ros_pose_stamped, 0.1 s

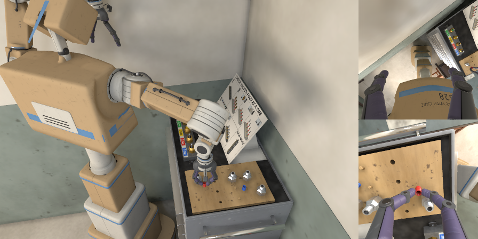R 62 -512 63, 0 0 -100, -34 94 0, 10, tips 0 -13 145, 0 13 146. L 296 60 534, 0 0 -100, 0 -100 0, 126, tips 0 75 146, 0 -74 147. Base. Camera -552 -729 941, 69 36 -63, 42 -91 -6
right_pose: {position: {x: 0.0615, y: -0.5122, z: 0.0634}, orientation: {x: -0.171, y: 0.985, z: 0.000, w: 0.002}}
right_gripper: {position: 0.0099}
right_thumb: {thumb_x: 0.0000, thumb_y: -0.0133, thumb_z: 0.1455}
right_index: {index_x: 0.0000, index_y: 0.0133, index_z: 0.1459}
left_pose: {position: {x: 0.2956, y: 0.0601, z: 0.5345}, orientation: {x: -1.000, y: 0.000, z: 0.001, w: 0.001}}
left_gripper: {position: 0.1261}
left_thumb: {thumb_x: 0.0000, thumb_y: 0.0746, thumb_z: 0.1460}
left_index: {index_x: 0.0000, index_y: -0.0741, index_z: 0.1465}
base: {forward: 0.0000, left: 0.0000, turn_left: 0.000}

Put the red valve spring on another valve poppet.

right_pose: {position: {x: 0.0614, y: -0.5120, z: 0.0678}, orientation: {x: -0.171, y: 0.985, z: 0.001, w: 0.001}}
right_gripper: {position: 0.0000}
right_thumb: {thumb_x: 0.0000, thumb_y: -0.0053, thumb_z: 0.1425}
right_index: {index_x: 0.0000, index_y: 0.0015, index_z: 0.1409}
left_pose: {position: {x: 0.2953, y: 0.0603, z: 0.5346}, orientation: {x: -1.000, y: 0.000, z: 0.000, w: 0.000}}
